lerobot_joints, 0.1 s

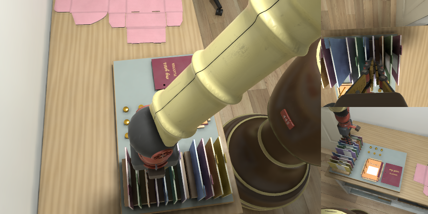R joints -3 28 32 84 0 36 -77, 633 35 891, 0 0 -100, 98 -18 0, 3. Torso joints 279. Base. Camera 670 167 1555, -14 -40 -91, -95 30 1
{"j1.pos": -3.1, "j2.pos": 28.3, "j3.pos": 32.2, "j4.pos": 83.5, "j5.pos": 0.3, "j6.pos": 35.6, "j7.pos": -76.6, "grip.pos": 2, "t1.pos": 279.4, "forward.pos": 0.0, "left.pos": 0.0, "turn_left.pos": 0.0}

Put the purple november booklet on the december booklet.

{"j1.pos": -3.1, "j2.pos": 26.2, "j3.pos": 31.4, "j4.pos": 84.4, "j5.pos": 0.3, "j6.pos": 37.7, "j7.pos": -76.6, "grip.pos": 0, "t1.pos": 279.4, "forward.pos": 0.0, "left.pos": 0.0, "turn_left.pos": 0.0}
